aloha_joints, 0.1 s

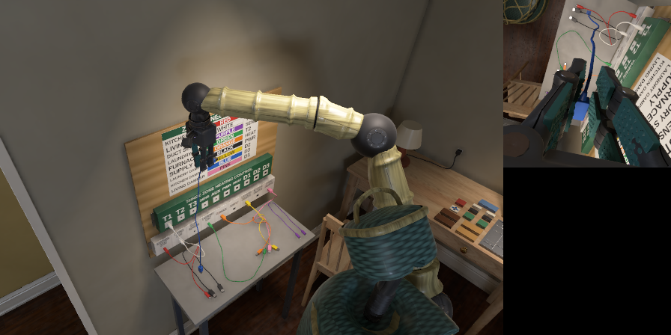R joints 148 -7 62 68 -28 -91 123, 623 271 647, 4 -5 -100, 90 44 1, 15. Torso joints 677. Camera -235 454 1332, 72 -29 -63, -34 -94 5
[2.581, -0.128, 1.082, 1.190, -0.489, -1.586, 2.152, 0.13, 0.677]

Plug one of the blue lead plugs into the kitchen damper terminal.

[2.581, -0.128, 1.083, 1.191, -0.489, -1.585, 2.152, 0.00, 0.677]
